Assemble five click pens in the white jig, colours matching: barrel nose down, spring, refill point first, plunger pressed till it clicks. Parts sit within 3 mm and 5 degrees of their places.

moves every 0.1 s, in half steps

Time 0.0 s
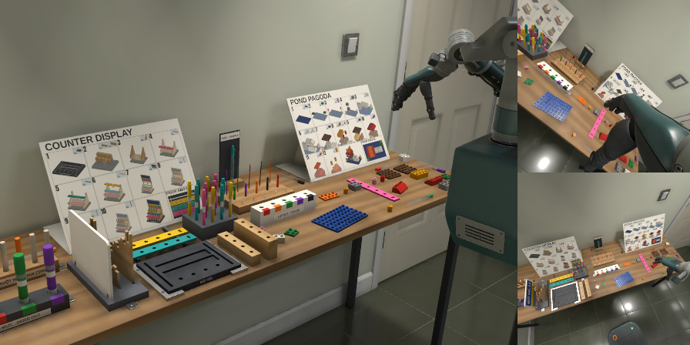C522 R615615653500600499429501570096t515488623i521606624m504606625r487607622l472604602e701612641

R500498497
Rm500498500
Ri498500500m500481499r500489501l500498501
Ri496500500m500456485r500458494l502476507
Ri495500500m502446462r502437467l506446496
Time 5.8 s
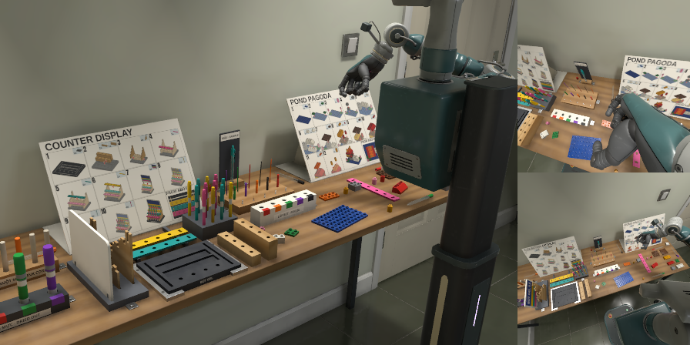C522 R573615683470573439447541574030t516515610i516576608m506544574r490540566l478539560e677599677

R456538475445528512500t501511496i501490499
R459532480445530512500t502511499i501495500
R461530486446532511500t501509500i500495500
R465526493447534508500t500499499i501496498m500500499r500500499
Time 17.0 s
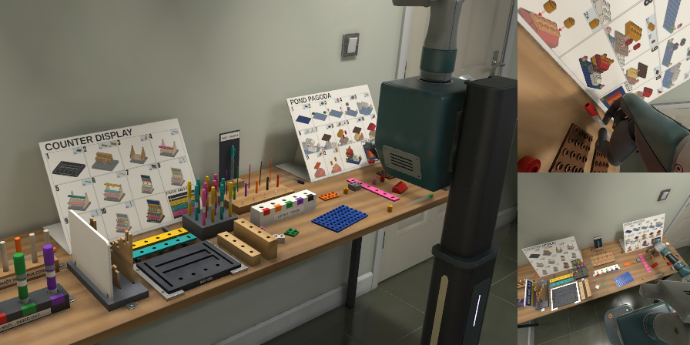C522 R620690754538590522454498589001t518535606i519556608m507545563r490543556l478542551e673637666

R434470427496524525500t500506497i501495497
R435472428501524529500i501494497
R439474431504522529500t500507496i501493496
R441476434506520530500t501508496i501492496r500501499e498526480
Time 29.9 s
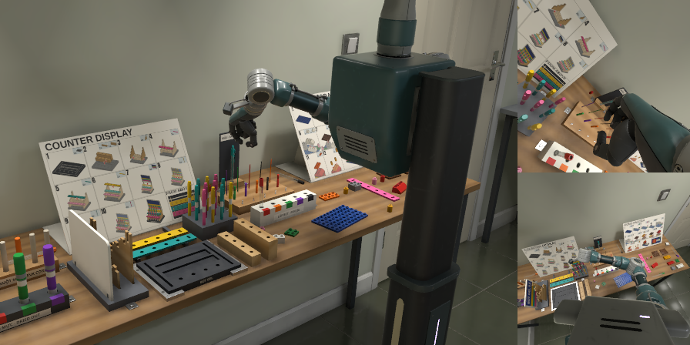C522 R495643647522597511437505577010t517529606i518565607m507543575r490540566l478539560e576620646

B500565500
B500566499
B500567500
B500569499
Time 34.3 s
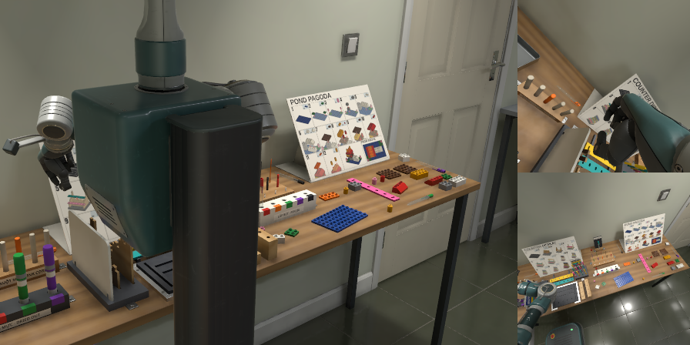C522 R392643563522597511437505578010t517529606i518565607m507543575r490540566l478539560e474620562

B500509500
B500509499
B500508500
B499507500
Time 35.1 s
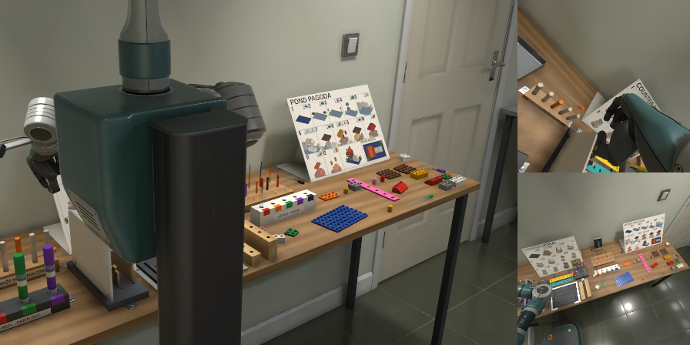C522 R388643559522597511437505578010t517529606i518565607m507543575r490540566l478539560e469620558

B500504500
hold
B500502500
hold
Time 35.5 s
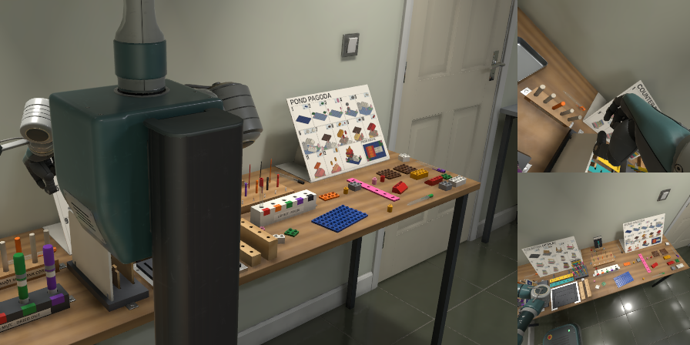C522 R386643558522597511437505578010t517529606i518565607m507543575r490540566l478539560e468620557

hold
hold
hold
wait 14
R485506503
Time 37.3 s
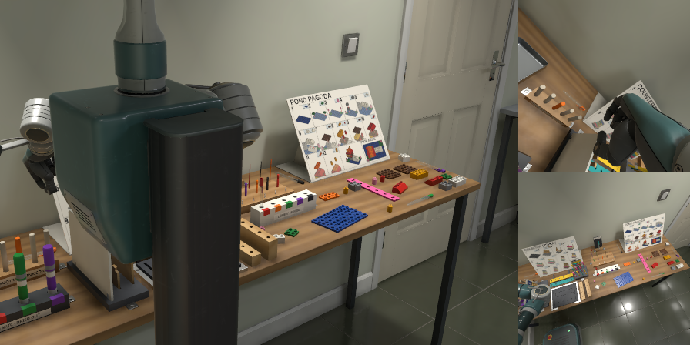C522 R386643558522597511437505578010t517529606i518565607m507543575r490540566l478539560e468620557

R468514513
R451532520
R440548525
R436560528
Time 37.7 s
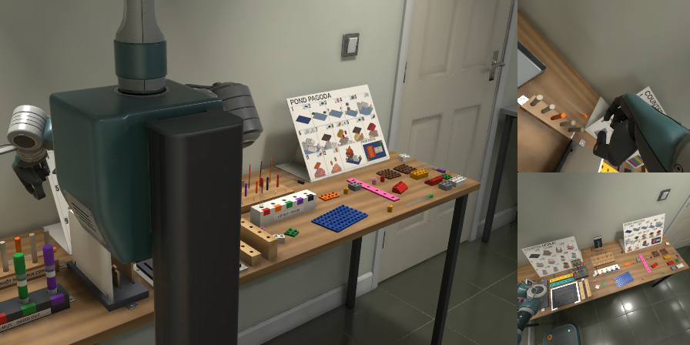C522 R377650563522597511437506578010t517529606i518565607m507543575r490540566l478539560e461620554

R438566529
R440570530
R445574529501498502500
R449578529
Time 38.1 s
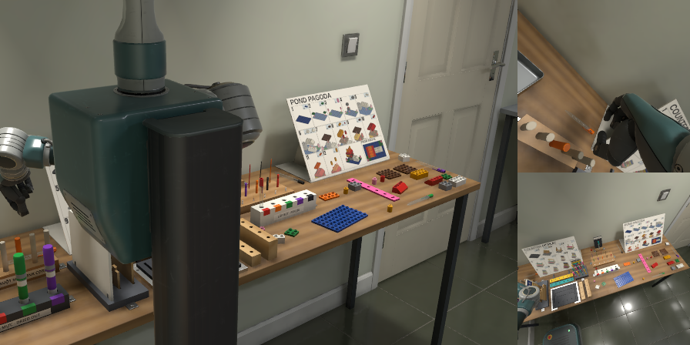C522 R363665570522597511437506578010t517529606i518565607m507543575r490540566l478539560e452621548

R456582528
R470586526
R487590524e469502473
R515582518503498500500e497514485
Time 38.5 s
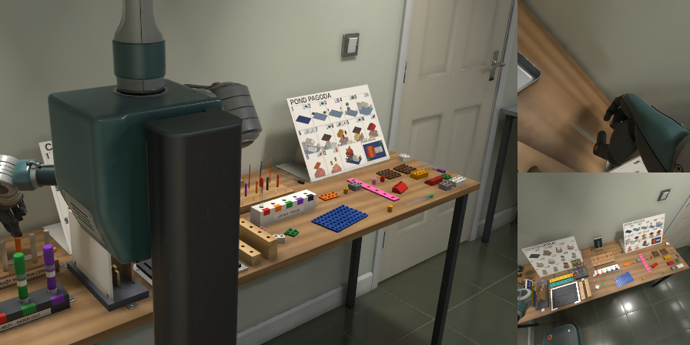C522 R356684576522597511437506577010t517529606i518565607m507543575r490540566l478539560e443621541

R538568512e523526498
R544546503e536528506
R538524498
R520508498
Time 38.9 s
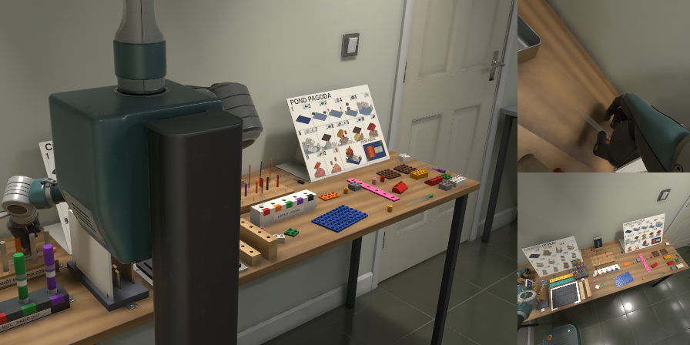C522 R364694578522597512436505577010t517529606i518565607m507543575r490540566l478539560e450627542

hold
R500498497
hold
hold
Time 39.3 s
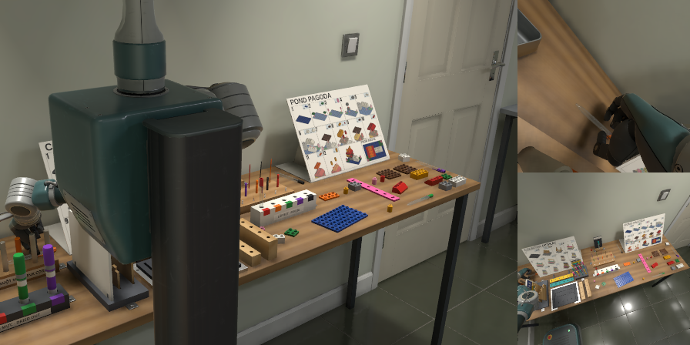C522 R365694578522597512436505577010t517529606i518565607m507543575r490540566l478539560e451627542

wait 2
R499500498
R497504502499502498500
R496506505
R495506503
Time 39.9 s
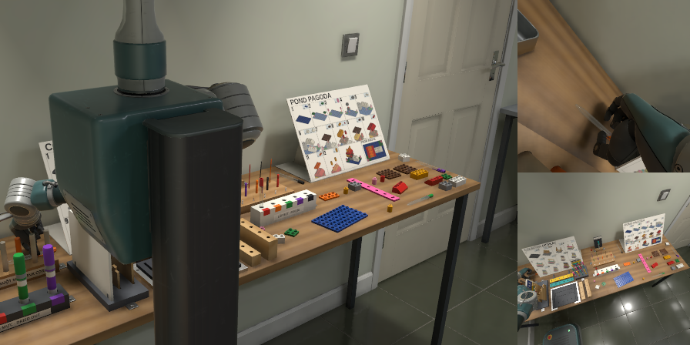C522 R364696579523597511437506578010t517529606i518565607m507543575r490540566l478539560e450627542

R497506502
R498508501
R499508498
R500510497
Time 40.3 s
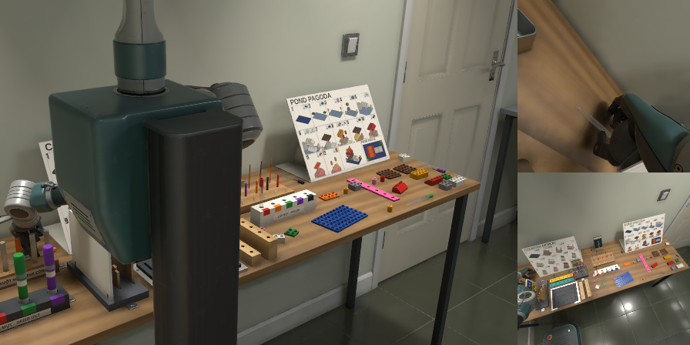C522 R364697580522597511437506578010t517529606i518565607m507543575r490540566l478539560e448627540

R502510496
R502508496
R500508497
R500510497
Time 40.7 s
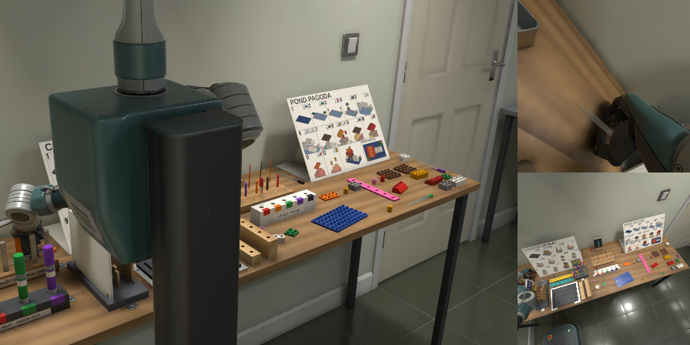C522 R364700580522597511437506578010t517529606i518565607m507543575r490540566l478539560e448627540

R500498497
Ri499501502
hold
hold
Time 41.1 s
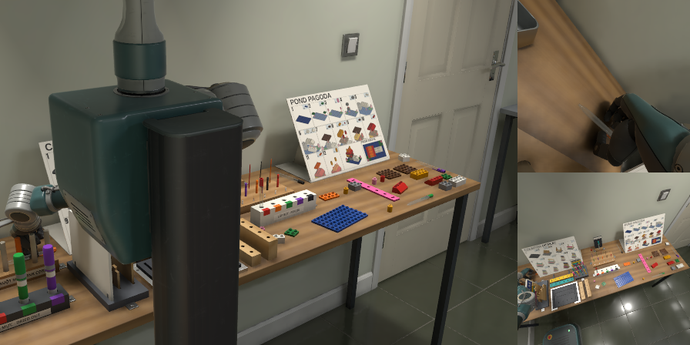C522 R364699580522597511437505578010t517529606i518565608m507543575r490540566l478539560e448627540

hold
R500500497
Rt500501500i500499500
Rt500505500i501495500
hold
Ri500495500
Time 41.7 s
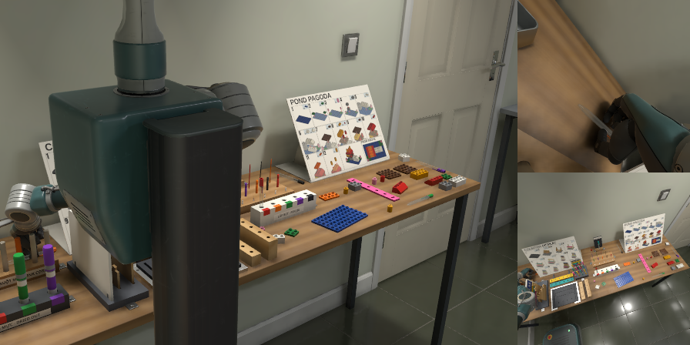C522 R364699580522597511437505578004t517533606i518560608m507543575r490540566l478539560e448627540

Rt500502500i500495500
Ri500495500
Rt500502500i500495500
Rt500500499i500499499m500500499
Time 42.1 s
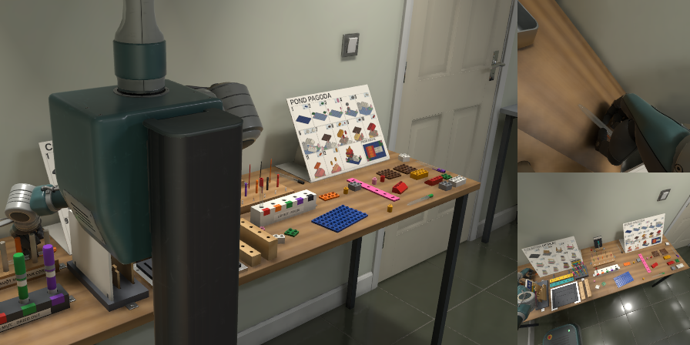C522 R364699580522597511437505578001t517534606i518557608m507543575r490540566l478539560e448627540

R502502496t501502498i501497498m500500498r500500498l501500498
R502504496t501503498m500500497r500500497
Rt501505498i501495498m500500497r500500497l501500497
R500504497m500500497r500500497
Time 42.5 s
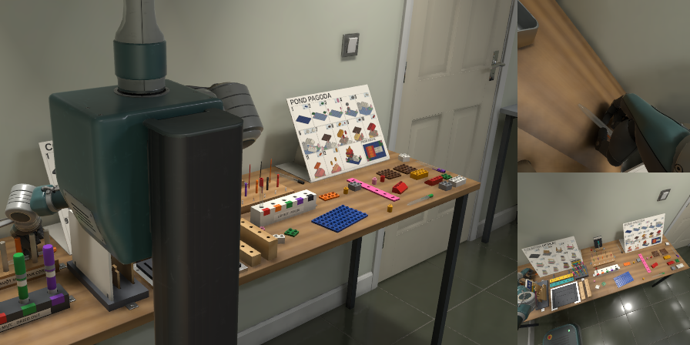C522 R364699580522597511437505578000t518535605i519557607m507543571r490540563l479539557e448627540

Rt500505498i501494497m500500497r500500497l500500498
Rt500506498m500500497r500500497l500500498
Ri501493497m500500497r500500497l500501498
Rt501507497m500500497l501501498
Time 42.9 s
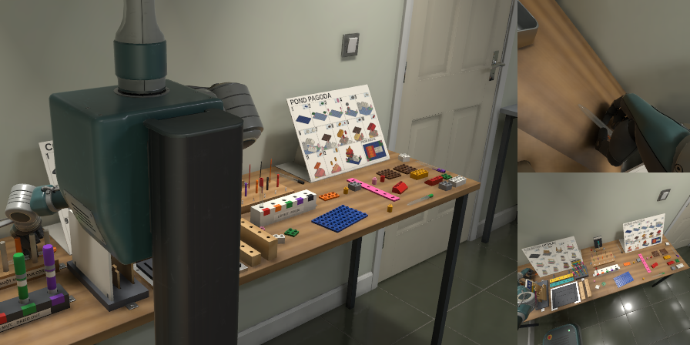C522 R364699580522597511437505578000t517535605i519556607m507543567r490540560l479540554e448627539

Rt501508497i501492496m500500497r500501498l500501498
hold
Rm500501498r500501498l500501498
hold
R502492496
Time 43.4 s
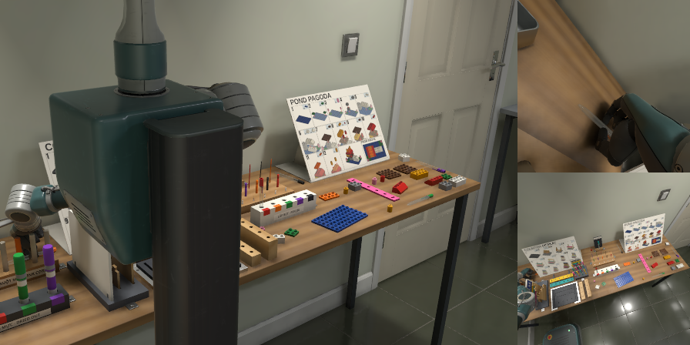C522 R364699580522597511437505578000t517535606i519556608m507544564r491541557l479541552e448627539

R502474496m500501499r499501499l500501499
R498446497t501506497i502493496
R494422492t500503499i501496498r499501499
R492404486500500500500t500502499r500501500
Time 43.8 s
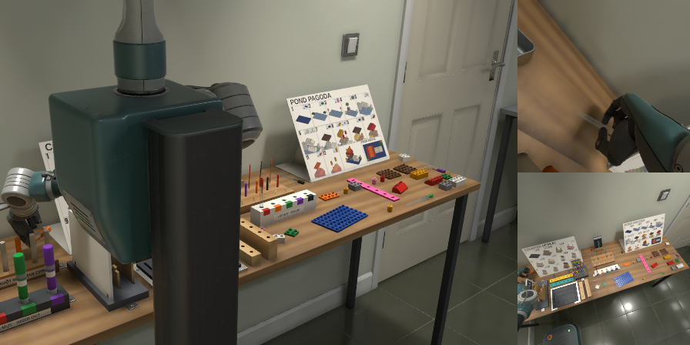C522 R363687578522597511437505577000t518535606i519556608m507545563r490542556l478542551e450626543

R494396485t500503499
R495394482t500504498i500495497e501468526
R496394481t501505498i501495497e498464526
R502394482t501506497i501494496e497464524
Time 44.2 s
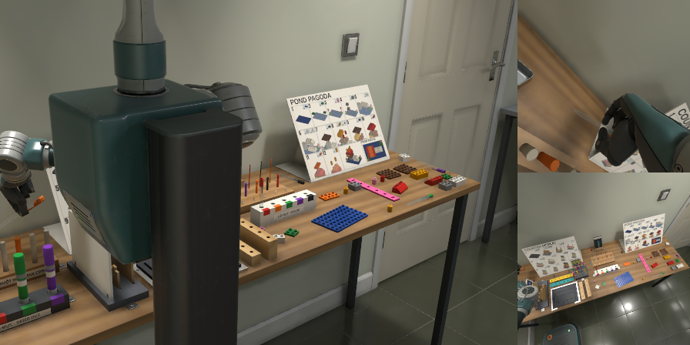C522 R363664575522597511437505577000t518535606i519556608m507545563r490543556l478542551e452620549

R508394480t501507497i502493496
R518398480t501508496r500501499
R528406478498500501500
R536432482i500491495
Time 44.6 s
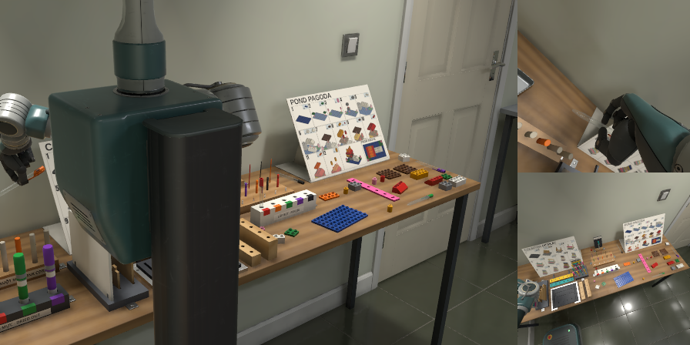C522 R367643571521597511437505577000t518535606i520556608m507545563r490543556l478542551e453614554

R538464488
R527486493
Rt500507497i501493496
Rt500504498i501496498
